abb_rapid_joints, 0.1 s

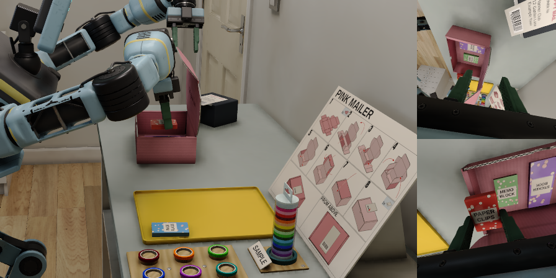R joints 152 22 -89 96 103 -96 77, 531 -65 112, 17 -3 -98, 4 100 -2, 47. L joints 152 32 -75 51 121 -108 -56, 619 226 251, -3 -54 -84, 100 -4 -1, 51. Torso joints 204. Base. Camera 330 -1576 599, 19 92 -33, 98 -19 5
T_ROB_R: MoveAbsJ [152.3,21.6,-88.7,96.0,102.6,-96.5,77.4], vmax, fine, tool0;
T_ROB_R: g_MoveTo 47.3;
T_ROB_L: MoveAbsJ [151.6,32.0,-75.0,51.1,121.1,-108.4,-56.3], vmax, fine, tool0;
T_ROB_L: g_MoveTo 50.5;
Set_torso [203.6];
Set_base [0.0,0.0,0.0];

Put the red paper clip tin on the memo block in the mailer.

T_ROB_R: MoveAbsJ [152.4,14.6,-89.0,89.9,102.4,-96.2,78.6], vmax, fine, tool0;
T_ROB_R: g_MoveTo 44.8;
T_ROB_L: MoveAbsJ [151.8,31.8,-75.0,50.9,121.1,-108.5,-56.2], vmax, fine, tool0;
Set_torso [202.3];
